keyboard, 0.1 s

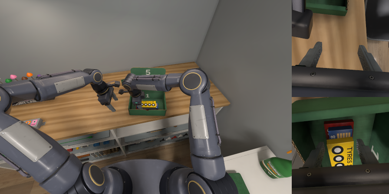R -32 625 461, 21 97 9, 0 -10 100, 63. L -187 561 410, 26 97 0, -1 0 -100, 71. Base. Head 0 50. Camera 674, 0 77 64, 100 0 0

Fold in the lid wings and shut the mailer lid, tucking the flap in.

R> r23 L> a1 r4 w12 l2
